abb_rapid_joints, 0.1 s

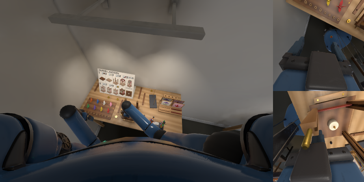R joints -45 9 81 0 -90 -32, 373 75 106, 0 0 -100, 98 -22 0, 3. L joints 40 -13 131 0 -112 -40, 292 396 254, 9 8 -99, 0 -100 -8, 94. Torso joints 839. Base. Camera 100 0 965, 54 0 -84, 0 -100 0
T_ROB_R: MoveAbsJ [-44.9,9.5,80.5,-0.1,-90.3,-32.5], vmax, fine, tool0;
T_ROB_R: g_MoveTo 3.0;
T_ROB_L: MoveAbsJ [40.2,-12.7,131.5,-0.2,-112.2,-40.4], vmax, fine, tool0;
T_ROB_L: g_MoveTo 94.0;
Set_torso [839.5];
Set_base [0.0,0.0,0.0];

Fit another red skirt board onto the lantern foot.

T_ROB_R: MoveAbsJ [-44.9,10.1,74.6,-0.1,-84.7,-32.4], vmax, fine, tool0;
T_ROB_R: g_MoveTo 0.0;
Set_base [0.0,-0.1,0.0];
